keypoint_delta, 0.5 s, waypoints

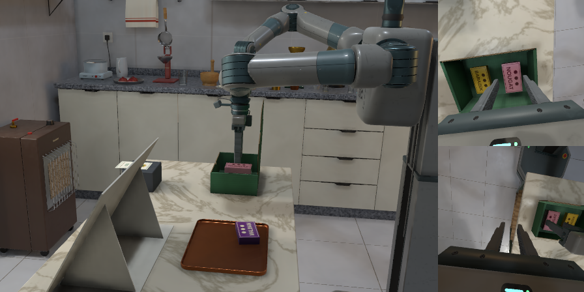R 104 393 1842, 0 100 0, -11 0 -99, 35. L 82 512 1641, 0 100 0, 11 0 99, 68. Base. Camera 595, 1 28 96, 100 -2 0

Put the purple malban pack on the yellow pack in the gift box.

R500500499501500501501500501 L473472338451501490549500507 B500500500
